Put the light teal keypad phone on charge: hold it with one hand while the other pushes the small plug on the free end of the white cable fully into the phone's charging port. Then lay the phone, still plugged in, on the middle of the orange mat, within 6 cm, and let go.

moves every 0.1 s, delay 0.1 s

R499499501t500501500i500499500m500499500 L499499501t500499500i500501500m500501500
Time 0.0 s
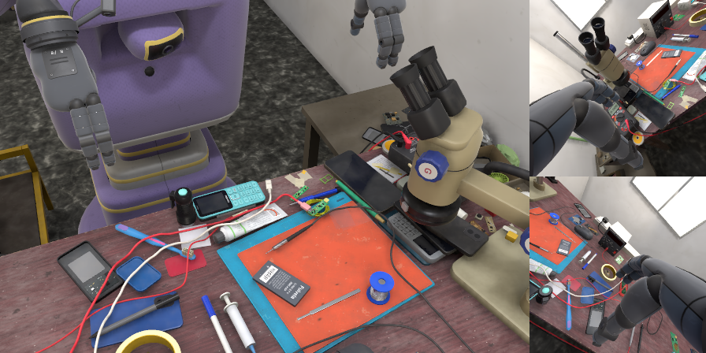C544 R447606382500600500537499407083t517489604i526592607m507592607e365582393 L547607441500600499463501593083t517511604i526408607m507408607e575600518

R500500502500497500500t500511501i500488500m500488500 L493500497t500489501i500512500m500512500
R501503503500493500500 L483502491t500491502i500507501m500504500
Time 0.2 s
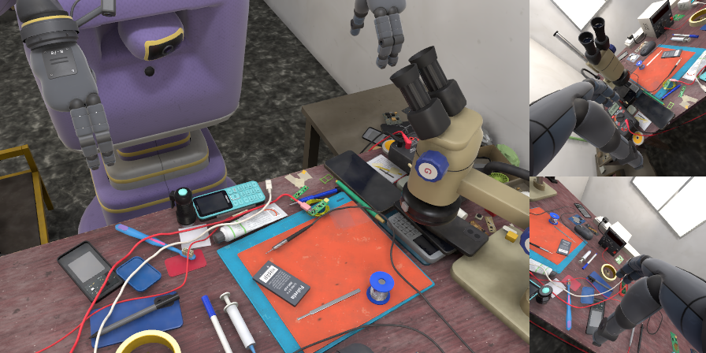C544 R447606382500600500538500407083t517490604i526591607m507591607e365582393 L547607441500600499462500593083t517510604i526409607m507409607e575600518

R502506503500488500500t500515501i500489500m500489500 L473505484499500499500t500493501i500504500m500504500
R503508504500484500500t500513500i500489500m500489500 L465507479t500496500i500504500m500504500e495506457
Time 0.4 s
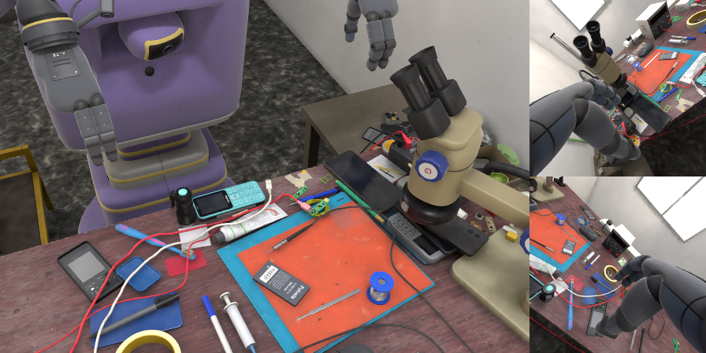C544 R448607382500600500544500410067t517499605i526582607m507582607e364582393 L543608438500600499463501593072t517503606i526415607m507415607e575602513

R503509506500483499500t500513500i500488500m500488500 L460509476499500499500t500489501i500508500m500504500e493496456
R504510506500482499500t500513500i500488500m500488500 L458509475498500499500t501476500i500517499m500509500e490493456
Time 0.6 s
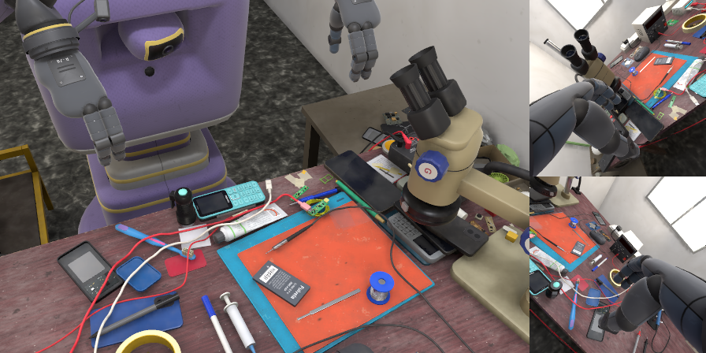C544 R449610383500600500555500416054t517507606i526576607m507576607e363584393 L535610433501600499463501593068t517500606i526417607m507417607e574603504

R504510506500481500500t500512500i500488500m500488500 L456509474t500494500i500504500m500502500e487490455
R504510506500481500500t500503500i500494500m500494500 L457509474499500500500t500507499i500498500e484488456
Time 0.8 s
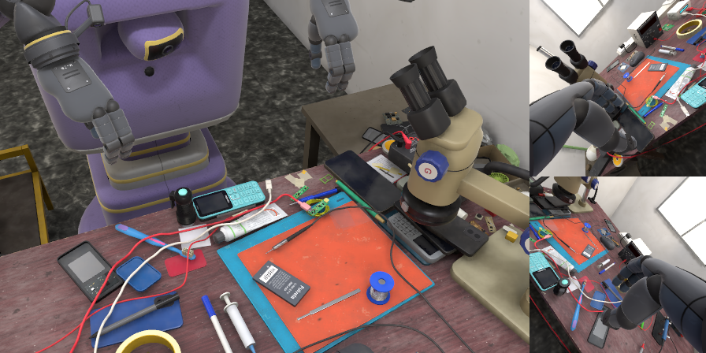C544 R450612384500600499566499425039t517514606i526568607m507568607e361587393 L525613427501600497463503593048t517488607i526424607m507424607e572601494

R504510506500481500500t501508499i500493498m500497499 L458509474498499500500e480485457
R504510506500482500500t500502500i500495500m500495500 L458510474e477490458
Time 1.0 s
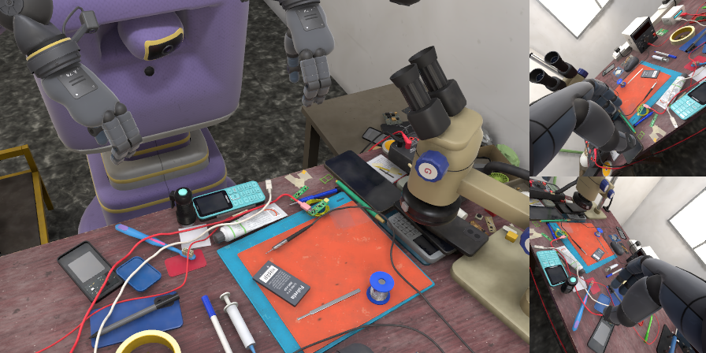C544 R451614385500600499576500435031t517517606i526564607m507564607e360589393 L516615421502600497462503593056t517493606i526422607m507422607e569598484

R505510506501482500500t500503500 L458510474499500500500e473495458
R505510506500481499500t500504499i500496499m500498500 L458511475499500499500t500502500e471492461
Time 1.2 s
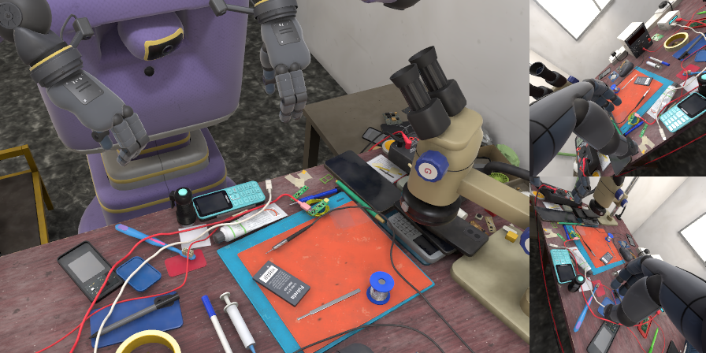C544 R452617387500600499585500447025t517520605i526561606m507561606e359591393 L507617414502600496462504592062t517498606i526420607m507420607e564596475

R504510506500481499500t501519495i500487496m500493498 L459516476498500499500e470496465
R504508506500483500500t500505499i500495498m500497499 L462521478e471507470
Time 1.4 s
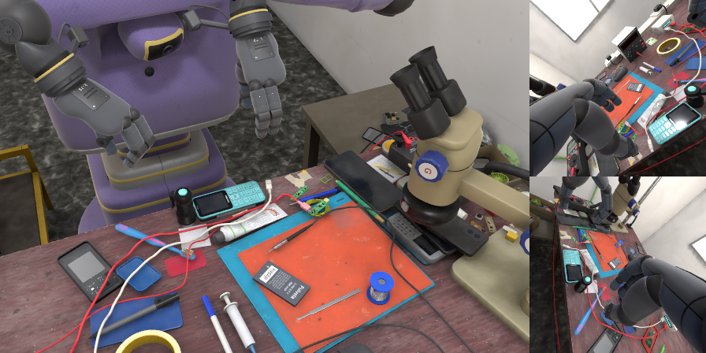C544 R453620388500600500591499460021t517522605i526559606m507559606e359593393 L498620409503600495462505592064t517499606i526420607m507420607e557594466

R504508505500485500500t501512497i500490497m500495499 L470531482e476517478
R504506504500487500500t499490503i500505502m500505502 L480540488499500500500e485523488
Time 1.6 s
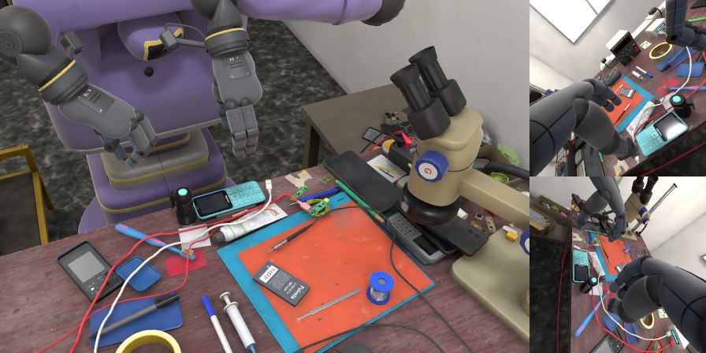C544 R454622389500600500596500471008t517531603i526554605m507554605e359595393 L490626404503600495462506592064t517500606i526420607m507420607e551595459

R502503503500492500500 L489543495e492525496
L496541500e498524501
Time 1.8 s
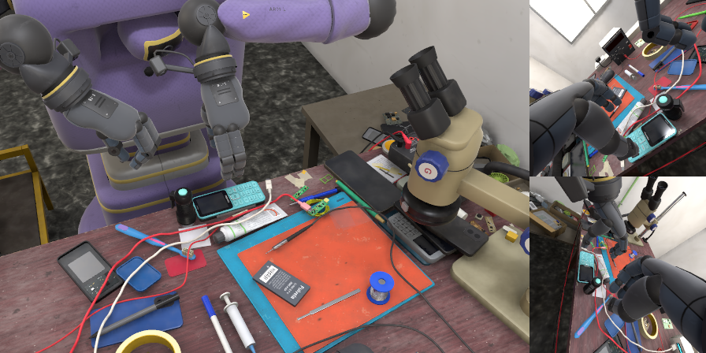C544 R455623389500600500598500480010t517529604i526555605m507555605e359596393 L486636401503600494462507592064t517500606i526420607m507420607e547599456

R500499502 L500533501
L501525501
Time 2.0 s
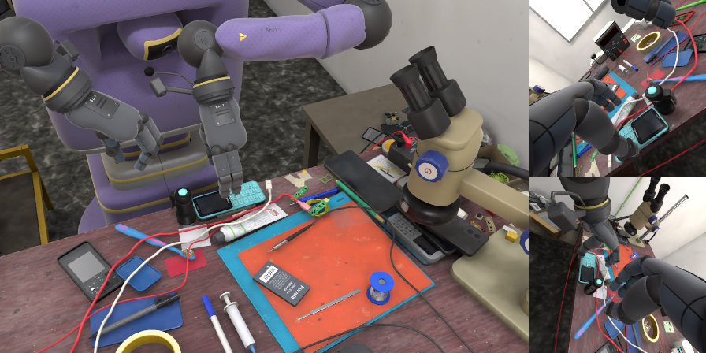C544 R455623389500600500598500481021t516522606i526558607m507558607e359597393 L486645401503600494462507592064t517500606i526420607m507420607e546604456

R500498501500500500500 L500514501
hold
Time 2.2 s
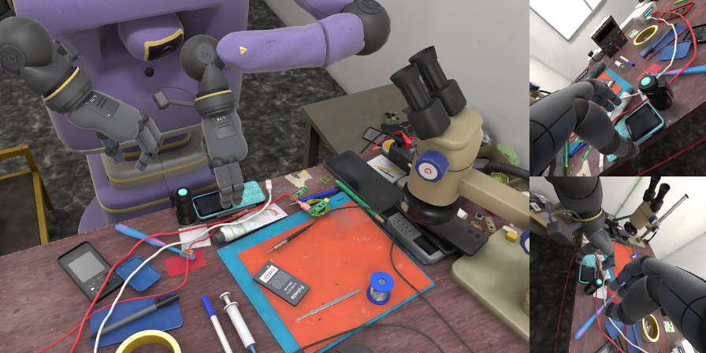C544 R455623389500600500598500481022t516522606i526559607m507559607e359597393 L486649401503600494462507592064t517500606i526420607m507420607e546608456

hold
hold
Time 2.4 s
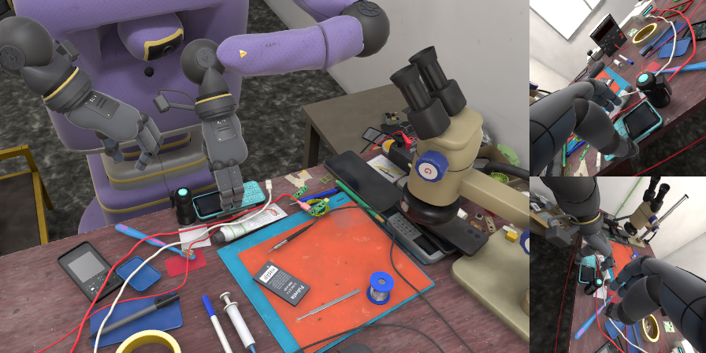C544 R455623389500600500598500481022t516521606i526559607m507559607e359597393 L486650401503600494462507592064t517500606i526420607m507420607e546609457

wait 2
R500498502 L500497502
hold
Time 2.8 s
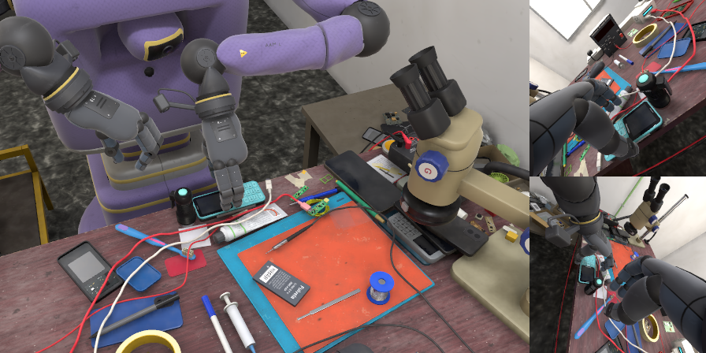C544 R455623389500600500598500481022t516521606i526559607m507559607e359597393 L486650401503600494462507592064t517500606i526420607m507420607e546609457

R500498502
hold
hold
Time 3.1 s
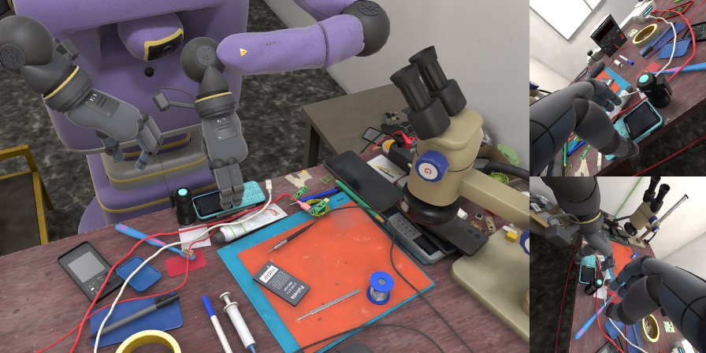C544 R455623389500600500598500481022t516521606i526559607m507559607e360597393 L486650401503600494462507592064t517500606i526420607m507420607e546609457

hold
L501501501
L502503501
L502504502
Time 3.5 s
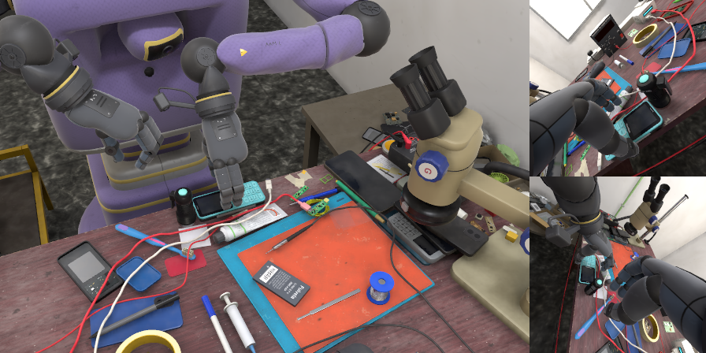C544 R455623390500600500598500481022t516521606i526559607m507559607e360597393 L486650401503600494462507592064t517500606i526420607m507420607e546609457

L501504502499501500500
L501504502
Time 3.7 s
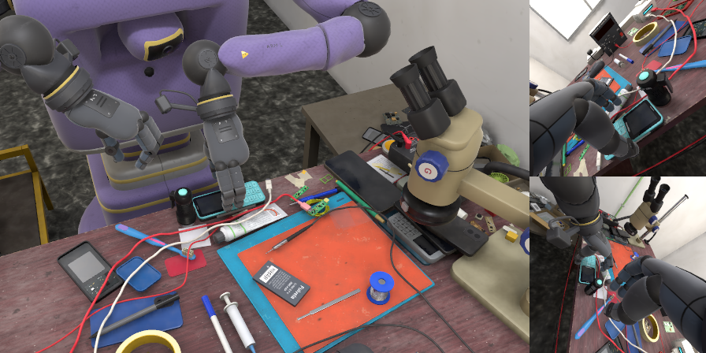C544 R455623389500600500598500481022t516521606i526559607m507559607e360597393 L487651401503600494462507592064t517500606i526420607m507420607e546609457

L502504501
L502504501
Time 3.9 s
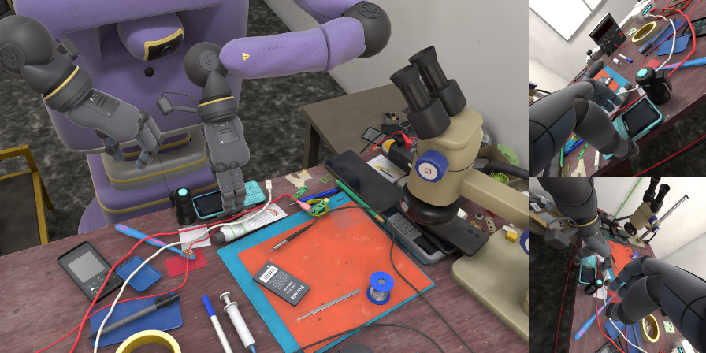C544 R455623390500600500598500481022t516521606i526559607m507559607e360597393 L487652401503600493463508592064t517500606i526420607m507420607e547610458

L502504502
L501503502500501501500
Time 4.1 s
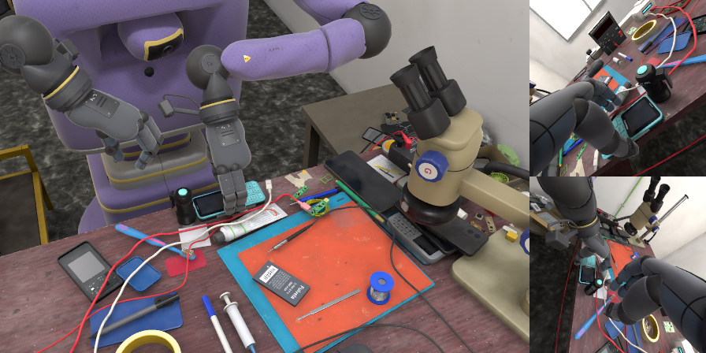C544 R455623389500600500598500481022t516521606i526559607m507559607e360597393 L487653401503600493463508592064t517500606i526420607m507420607e547611458

L501503501
L501504501500500500500
